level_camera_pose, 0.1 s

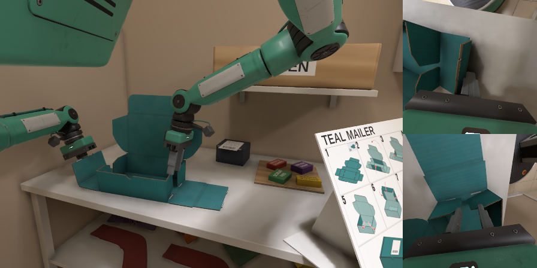R -80 298 689, -18 98 -9, -30 -14 -94, 37. L -388 358 785, 39 91 -11, -88 41 25, 0. Base. Camera 377, 0 26 97, 100 -2 0
R480574422482598491470486406037 L403590446539591489412541525000 B500500500

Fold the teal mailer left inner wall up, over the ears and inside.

R481578422483598491470486406040 L405586446540591489412542524000
